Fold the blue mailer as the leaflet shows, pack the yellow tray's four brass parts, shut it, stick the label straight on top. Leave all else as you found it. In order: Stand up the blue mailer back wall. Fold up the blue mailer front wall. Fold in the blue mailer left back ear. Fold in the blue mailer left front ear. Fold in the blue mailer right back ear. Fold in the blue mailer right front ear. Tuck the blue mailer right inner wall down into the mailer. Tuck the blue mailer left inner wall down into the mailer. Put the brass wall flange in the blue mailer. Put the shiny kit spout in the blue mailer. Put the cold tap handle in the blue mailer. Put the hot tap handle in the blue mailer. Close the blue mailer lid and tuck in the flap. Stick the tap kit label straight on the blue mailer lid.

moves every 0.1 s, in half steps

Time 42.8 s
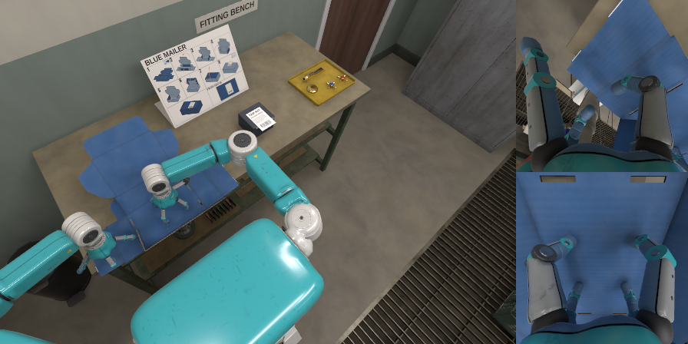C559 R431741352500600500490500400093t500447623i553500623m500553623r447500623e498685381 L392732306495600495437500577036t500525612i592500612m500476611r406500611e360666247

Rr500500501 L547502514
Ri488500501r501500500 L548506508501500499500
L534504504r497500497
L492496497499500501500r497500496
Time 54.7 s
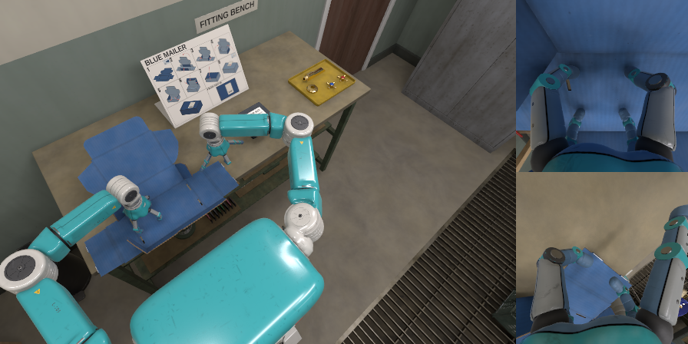C559 R476730402513599510562500421035t500475611i596500608m500524611r403500608e545677395 L410741342500600500510500599084t500549623i549500623m500451623r452500623e375676279

R588510439501498499500r499500499
R584512429500498500500r499500499
R579512423496498501500 Lr496500501
R570514420493498504500r499500499e568486479
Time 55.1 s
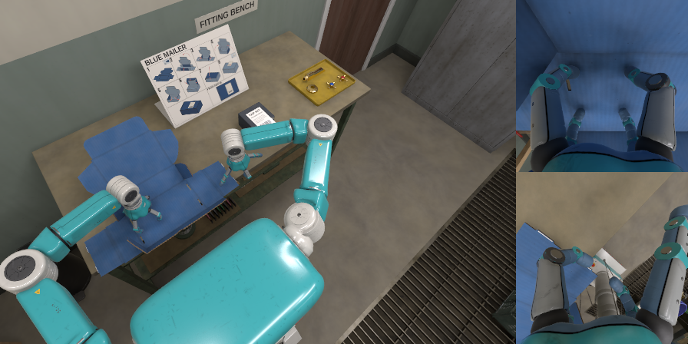C559 R498733386512599511563501422035t500475611i596500608m500524611r404500609e563676392 L410741342500600500510500599084t500549623i549500623m500451623r452500623e375676279

R558516421493498507500e556486479 Li502500502
R540518425493500507500
R507524442493500507500r499500499
R476530465494500505500 Li502500501
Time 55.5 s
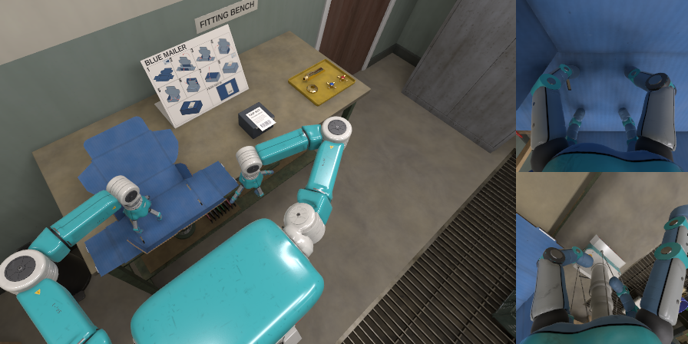C559 R506737371506600506563501423035t500475611i596500608m500524611r404500609e571675389 L410741342500600500510500599084t500549623i549500624m500451623r452500623e375676279

R464524490
R466512510 Lr495500501
R468496527
R469484537
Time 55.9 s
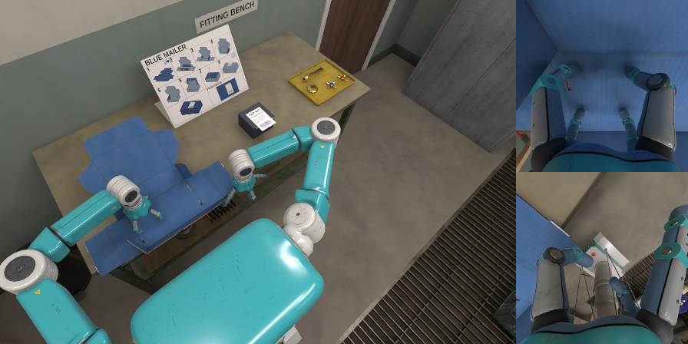C559 R499740371505600505563500422035t500475611i596500608m500524611r404500609e564679392 L410741342500600500510500599084t500549623i549500624m500451623r452500623e375676279

R463478536
R458478528 Li502500500m500501500r495500500
R452478519
R450480510
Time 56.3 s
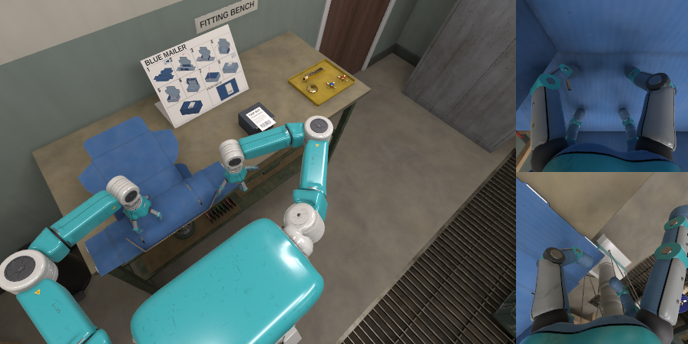C559 R490736377506600505563500423035t500475611i596500608m500524611r405500610e557679393 L410741342500600500510500600084t500549623i549500623m500451623r452500623e375676279

R450480499 Lr494500500
R452482489
R453484478 Li502500501r494500501
R458488468
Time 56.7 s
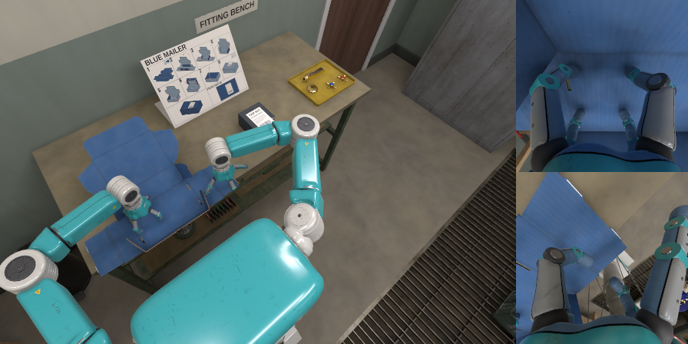C559 R481733376506600505563500423035t500475611i596500608m500524611r406500611e546679395 L410741342500600500510500600084t500549623i549500623m500451623r452500623e375676279

R466496460e455496501
R475504455r496500496
R481508455
R486508461r496500495
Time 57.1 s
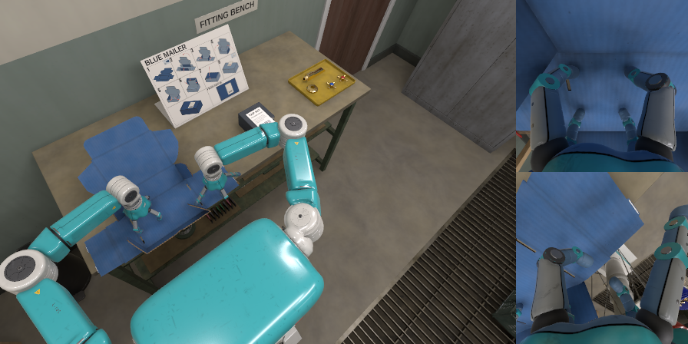C559 R474733366505600505563501422035t500475611i596500608m500524611r406500610e537679395 L410741342500600500510500599084t500549623i549500623m500451623r452500623e375676279

R500498497r495500495
R520486536501500499500r495500495 Lr493500501
R548486562503500494500r495500494 Lm500502501
R571492566505502493500r495500494
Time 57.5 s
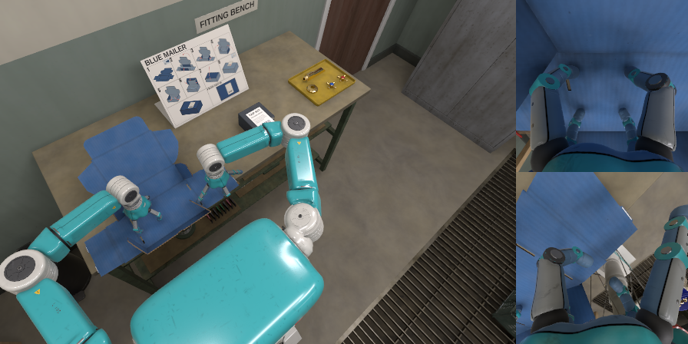C559 R476732369506600506563501422035t500475611i596500608m500524611r404500609e542678395 L410741342500600500510500599084t500549623i549500623m500451623r452500623e375676279

R587498554505512493500r497500497
R593500537505522493500r498500498
R582502522503522494500r499500499
R563500516502518496500r499500499 Lr493500500
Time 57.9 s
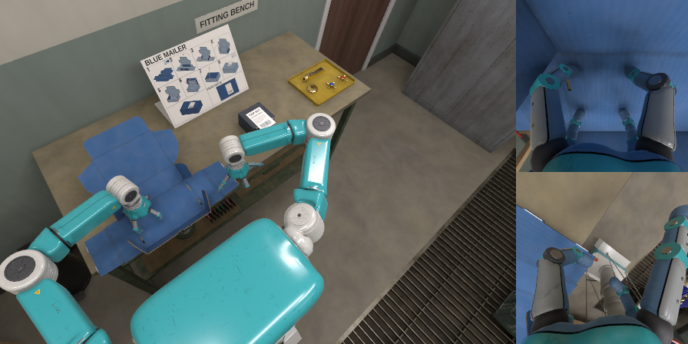C559 R497732379512599508553501415035t500475611i596500608m500524611r404500608e561675392 L410741342500600500510500600084t500549623i549500623m500451623r452500623e375676279

R532500509500510497500 Li502500502
Rr499500499 Lr492500500
R499498501
R499498501 Li502500501
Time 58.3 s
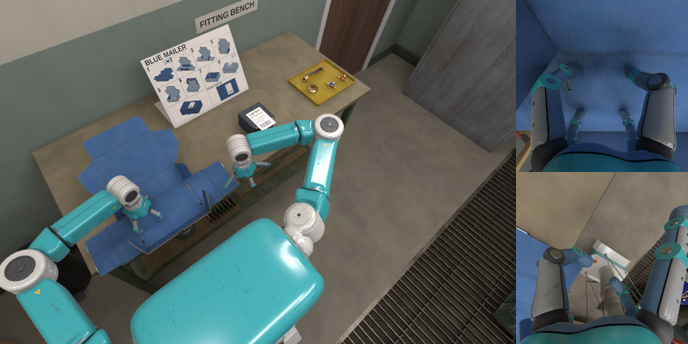C559 R501732380514599508549500413035t500475611i596500608m500524611r404500609e565674391 L410741342500600500510500600084t500549623i549500623m500451623r451500623e375676279

R504500502501504501500r499500499 L500522497
R525508504500518506500
R551518508497532511500
R579528512495548515500
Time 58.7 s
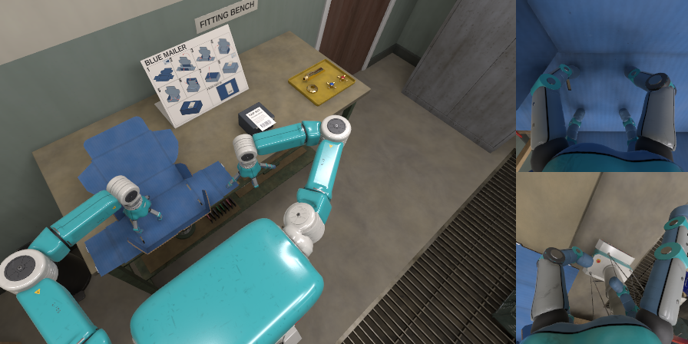C559 R507734381510599506538501407035t500475611i596500608m500524611r404500609e573673388 L410741342500600500510500600084t500549623i549500623m500451623r451500623e375676279

R590536513493556520500
R569548508493548525500 Lm500503501
R538560500496534528500
R512566495500520530500 Lr494500500
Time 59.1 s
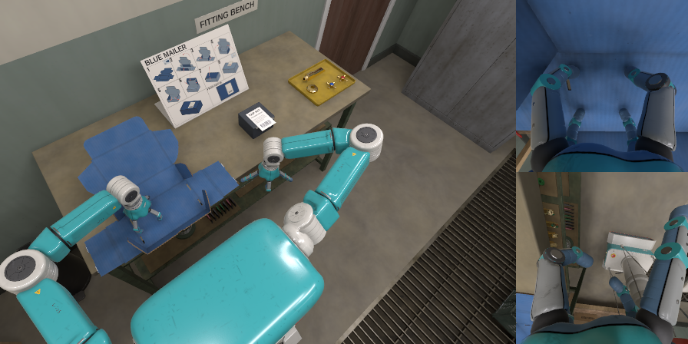C559 R521743382496600500507501400035t500475611i596500608m500524611r404500609e593667375 L410741342500600500510500600084t500549623i549500623m500451623r451500623e375676279

R498568491501512531500 Lm500503500
R491570490500510533500
R488568490500510530500 Li502500500
R479556489500508524500
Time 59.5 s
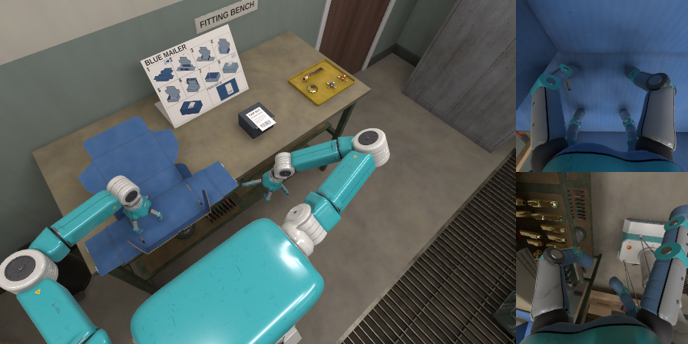C559 R520760380471596502495501400035t500475611i596500608m500524611r404500609e596669373 L410741342499600500510500600084t500549623i549500623m500451623r450500623e375676279

R469540490501506518500
R458522490499502511500 Lr495500501
R452502492 Li502500501
R465480497500498497500
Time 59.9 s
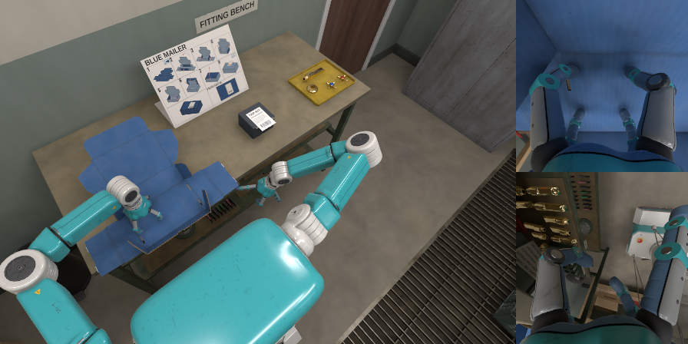C559 R513765378462593503493500400035t500475611i596500608m500524611r404500609e593677376 L410741342500600500510500600084t500549623i549500623m500451623r450500623e375676279

R483462502500496494500
R497452506500494492500 Lm500504501r496500501
R501448507500494492500
R500446508499490490500
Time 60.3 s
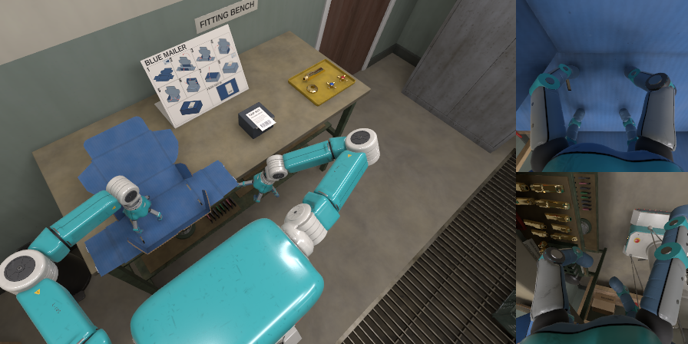C559 R510756378467595502496501400035t500475611i596500608m500524611r405500609e592673377 L410741342500600500510500600084t500549623i549500623m500451623r451500623e375676279

R495442510501486486500r499500499
R490432512502478482500 Lm500504501
R482424513501472477500r498500498e468484521
R478420515503468476500
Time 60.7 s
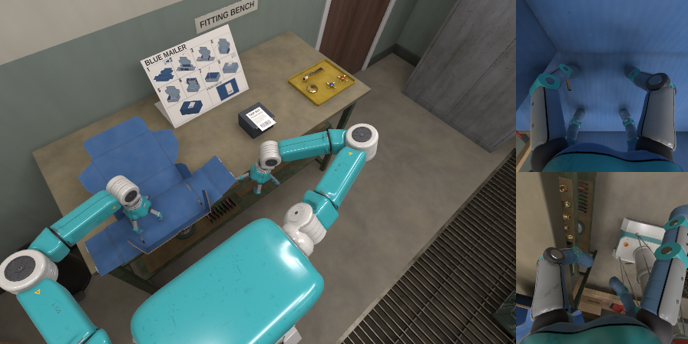C559 R508742381480598499512501401035t500475611i596500608m500524611r406500611e589669379 L410741342500600500510500600084t500549623i549500623m500451623r451500623e375676279

R474420513504468475500r497500497
R464426511505466476500r496500496 Lr497500501
R453432510507466478500
R444436510508466479500r495500495
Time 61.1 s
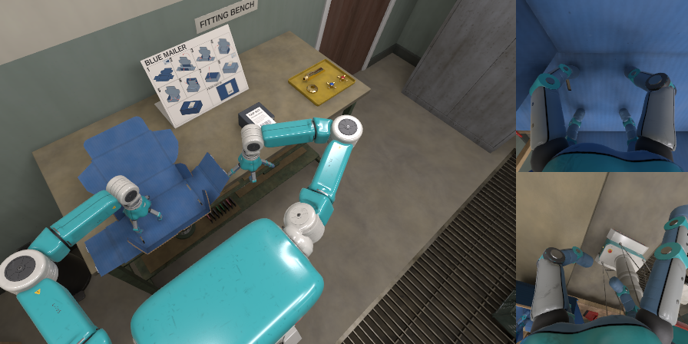C559 R503728383496600500534501406035t500475611i596500608m500524611r407500611e575669387 L410741342500600500510500600084t500549623i549500623m500451623r451500623e375676279

R442438507509466481500 Li502500502
R438446500509470483500r495500494
R431454492508476485500r494500494 Lr497500500
R427460485508482485500r494500493e396476511 Li502500501
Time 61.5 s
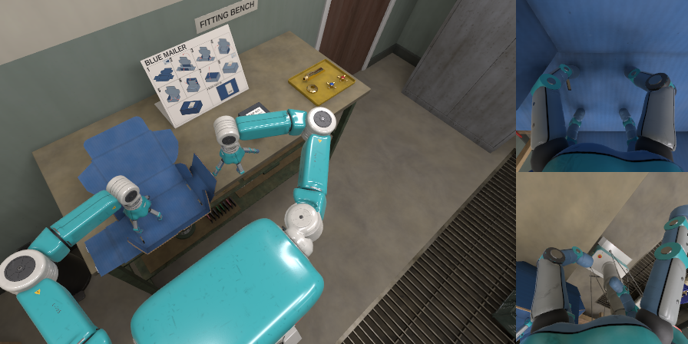C559 R488714383510599508556500417035t500475611i596500608m500524611r407500611e554667393 L410741342500600500510500600084t500549623i549500624m500451623r451500623e375676279

R425468479508486488500r494500493e398458498
R422488476509492489500r494500492e397454488 Lm500505501r498500500
R419508474510496488500r494500492e393468484
R425526474510498488500r494500492e398482480
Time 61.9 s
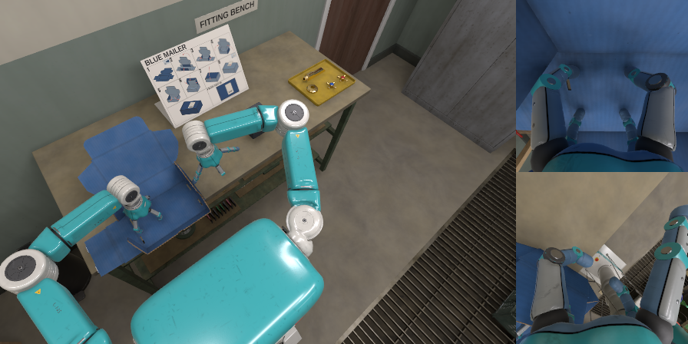C559 R472711378519597515562500422035t500475611i596500608m500524611r405500610e531659391 L410741342499600500510500600084t500549623i549500624m500451623r451500623e375676279

R432540476509500489500r494500492e406494477
R446548482508500490500r495500493 Li502500500m500505500
R458552487508500490500r495500493
R469552490506502492500r497500494
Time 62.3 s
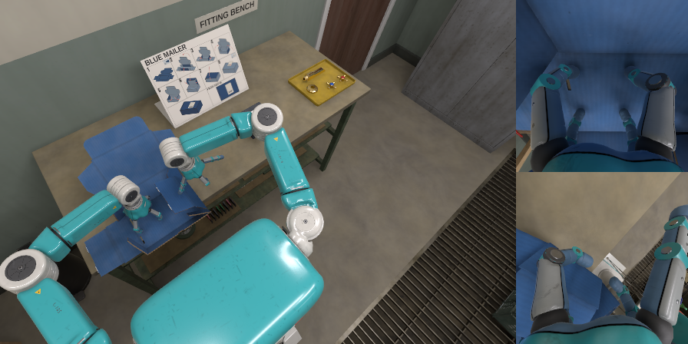C559 R460720373526594521563500423035t500475611i596500608m500524611r401500606e514660387 L410741342499600500510500600084t500549623i549500623m500451623r451500623e375676279

R479544495506502495500r497500494 Lr499500501
R500510503503502497500r497500494
R523474514499500501500r498500496
R548450524494500508500r499500497
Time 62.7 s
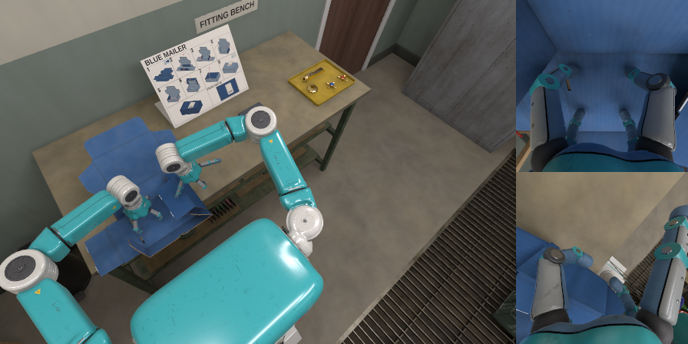C559 R458723373527594522563500422035t500475611i596500608m500524611r398500602e513662387 L410741342500600500510500600084t500549623i549500623m500451623r451500623e375676279

R568442530491502511500r500500498
R582452531490504512500r501500498
R589466527490506512500r500500497e620484513
R595482522491508511500r499500497e623490504 Lr500500501
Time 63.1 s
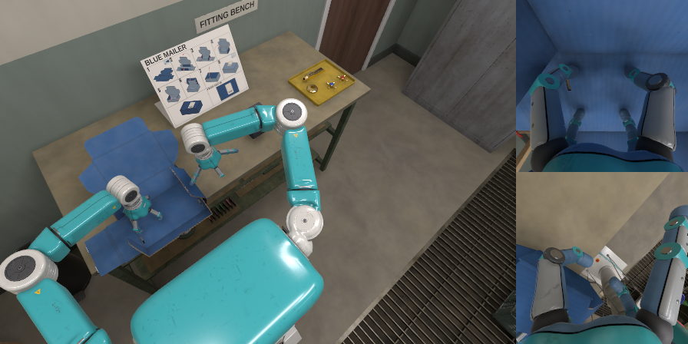C559 R475713379518597514561501421035t500475611i596500608m500524611r400500604e536657391 L410741342500600500510500600084t500549623i549500623m500451623r451500623e375676279

R600494515494510508500r503500502e621498496
R599502496494512508500r503500503e617500486
R597502479494512508500r502500502 Li501500501
R593502469495512507500
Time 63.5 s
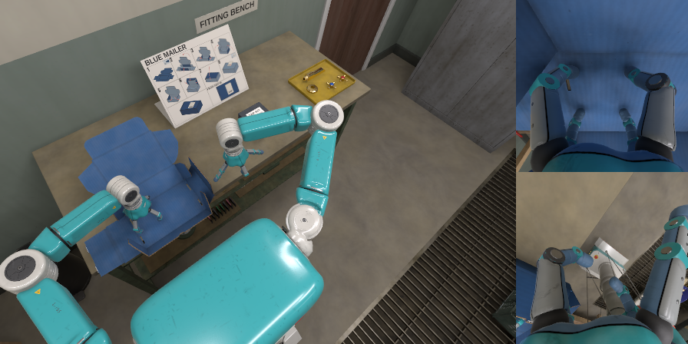C559 R497712379511599508554501416035t500475611i596500608m500524611r405500609e562657388 L410741342500600500510500600084t500549623i549500623m500451623r451500623e375676279

R587502467494510505500r498500498 Lm500506501
R571502471496508504500
R552502480496506504500
R526500490 Lr501500501
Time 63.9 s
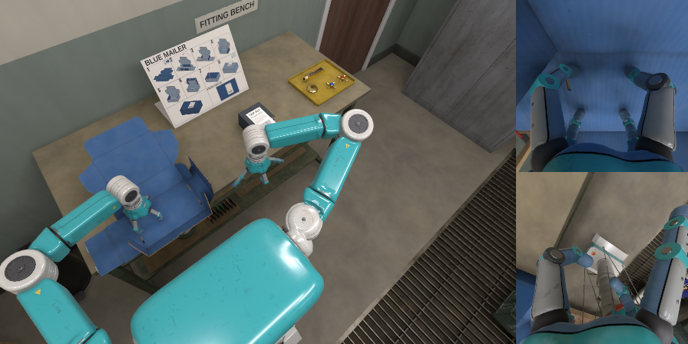C559 R513713373508600505549501413035t500475611i596500608m500524611r405500610e581656380 L410741342500600500510500600084t500549623i549500623m500451623r451500623e375676279

Li501500502
hold
hold
Lr501500501
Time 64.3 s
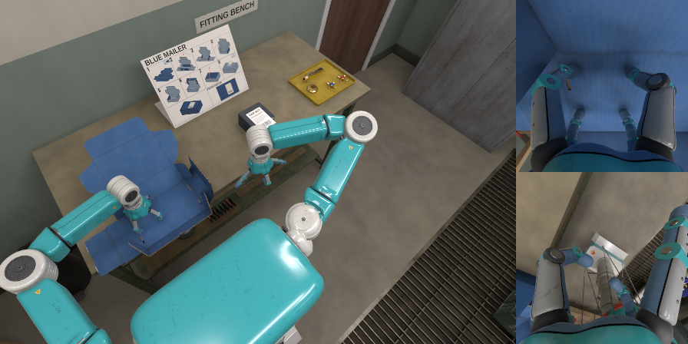C559 R514713372507600504548500413035t500475611i596500608m500524611r405500610e582656379 L410741342500600500510500600084t500549623i549500624m500451623r451500623e375676279

Li501500501
R499500501
R500500503
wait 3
Rt500498502i499500501m500503502r499500499
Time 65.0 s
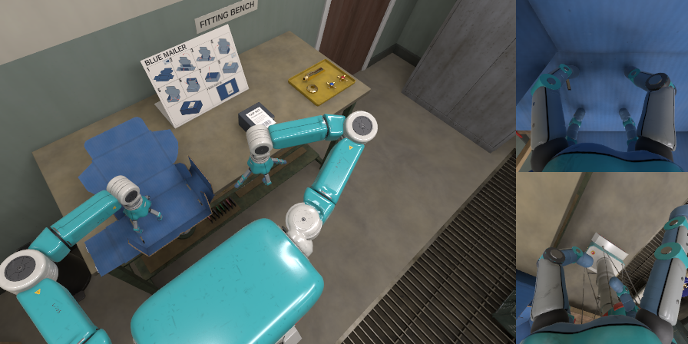C559 R514713373508600504548500413036t500475611i596500608m500524611r405500610e582657379 L410741342500600500510500600084t500549623i549500624m500451623r451500623e375676279

Rt500488509i493500505m500513509r505500503 Li501500500
Rt500474513i485500510m500530514r513500509
Rt500463510i480500512m500539510r519500511 Li501500500
Rt500469504i483500509m500534503r515500508 Li500500501
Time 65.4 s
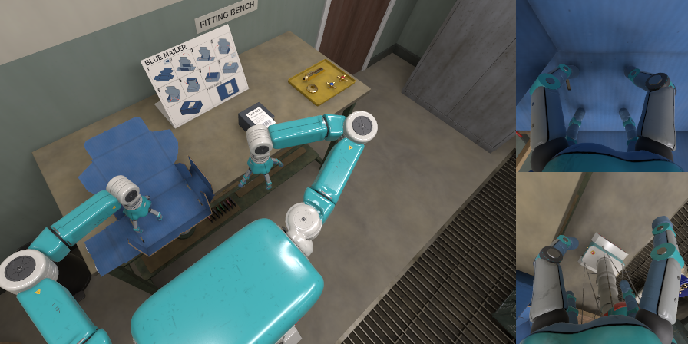C559 R514713373508600504548500413101t500443625i580500619m500558625r423500622e582657379 L410741342500600500510500600084t500549623i549500623m500451623r451500623e375676279

Rt500478499m500521498r508500503 Li500500501
Rt500489498r502500500
Rr498500498
Lm500505500r501500500
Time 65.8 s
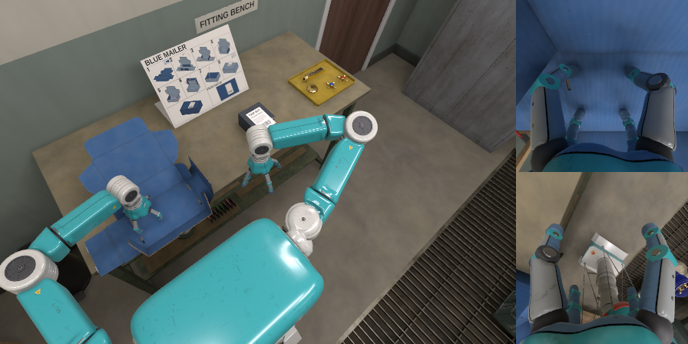C559 R514713373508600504548500413126t500428623i573500623m500572623r431500626e582657379 L410741342500600500510500600084t500549623i549500623m500451623r451500623e375676279

R493496495500510500500t500509500i490500501m500492500r505500497
R482492486501528501500t500513500i487500501m500488500r508500497
R473488479501546501500t500511500i488500500m500489500
R464484473500558503500t500508499i489500499m500489499r504500497 Li499500501r502500501
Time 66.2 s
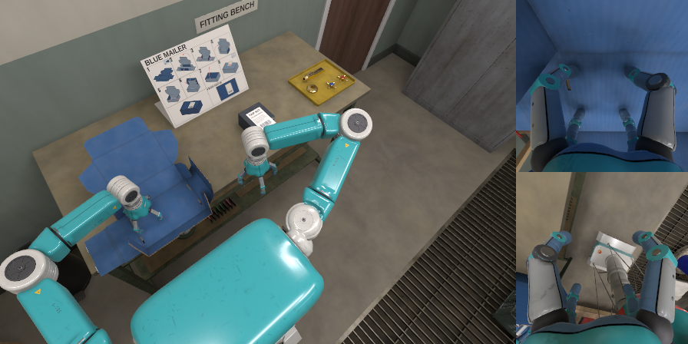C559 R511712370507600504531501405108t500440623i561500624m500561623r440500624e578656381 L410741342500600500510500600084t500549623i549500623m500451623r451500623e375676279

R460480468500564503500t500506500i489500500m500489500r509500499
R459480467500568503500t500505500i489500500m500489500r511500500
R460482468500568503500t500505500i495500500m500495500r510500500
R460482468501568504500t500506500i496500500m500495500r505500500
